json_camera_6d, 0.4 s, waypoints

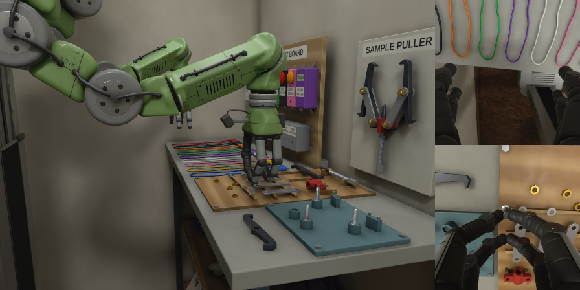R 94 67 726, 0 98 19, -31 -18 93, 3, tips 19 -11 146, 18 8 146, -18 4 147, -18 -8 146. L -136 -80 1206, 1 98 18, 31 17 -94, 126, tips 18 74 147, 18 -74 147, -18 -74 147, -18 74 147. Base. Camera 259, -1 -98 -18
{"right": {"position": [0.094, 0.067, 0.726], "rotation": [-0.951, 0.055, -0.304, -0.309, -0.184, 0.933], "gripper": 0.003, "thumb": [0.019, -0.011, 0.146], "index": [0.018, 0.008, 0.146], "middle": [-0.018, 0.004, 0.147], "ring": [-0.018, -0.008, 0.146]}, "left": {"position": [-0.136, -0.080, 1.206], "rotation": [0.951, -0.062, 0.303, 0.309, 0.171, -0.936], "gripper": 0.126, "thumb": [0.018, 0.074, 0.147], "index": [0.018, -0.074, 0.147], "middle": [-0.018, -0.074, 0.147], "ring": [-0.018, 0.074, 0.147]}, "base": [0.000, 0.000, 0.000]}

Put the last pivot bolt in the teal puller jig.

{"right": {"position": [0.158, 0.077, 0.645], "rotation": [-0.968, 0.045, -0.245, -0.249, -0.173, 0.953], "gripper": 0.000, "thumb": [0.019, -0.004, 0.144], "index": [0.018, -0.002, 0.142], "middle": [-0.018, -0.007, 0.142], "ring": [-0.018, 0.002, 0.142]}, "left": {"position": [-0.136, -0.080, 1.205], "rotation": [0.951, -0.062, 0.303, 0.309, 0.172, -0.935], "gripper": 0.126, "thumb": [0.018, 0.074, 0.147], "index": [0.018, -0.074, 0.147], "middle": [-0.018, -0.074, 0.147], "ring": [-0.018, 0.074, 0.147]}, "base": [0.000, 0.000, 0.000]}
